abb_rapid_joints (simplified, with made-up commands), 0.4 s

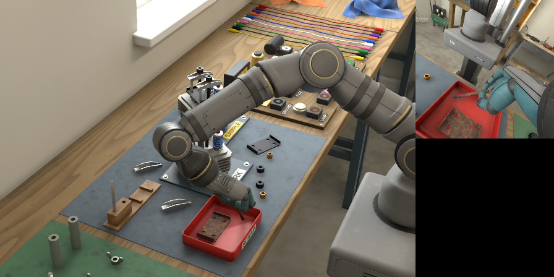R joints -2 54 47 76 -20 103 -122, 372 183 79, -1 -34 -94, -100 1 0, 0, tips 15 30 90, 16 45 92, 5 37 55. Torso joints 499. Base. Camera 9 1082 887, 36 -75 -55, -90 -44 2
MoveAbsJ [-2.5,54.1,46.6,76.2,-20.5,103.2,-121.5], v10, fine, tool0;
g_MoveTo 0.0;
Set_thumb [14.8,30.1,90.2];
Set_index [15.6,45.1,92.0];
Set_middle [5.4,37.4,54.9];
Set_torso [498.5];
Set_base [0.0,0.0,0.0];

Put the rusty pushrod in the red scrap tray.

MoveAbsJ [-6.8,61.4,46.4,70.3,-21.0,98.2,-122.5], v150, fine, tool0;
g_MoveTo 0.1;
Set_thumb [15.2,33.1,89.4];
Set_index [16.6,40.1,89.0];
Set_middle [5.4,37.4,54.1];
Set_base [0.0,-0.1,0.0];
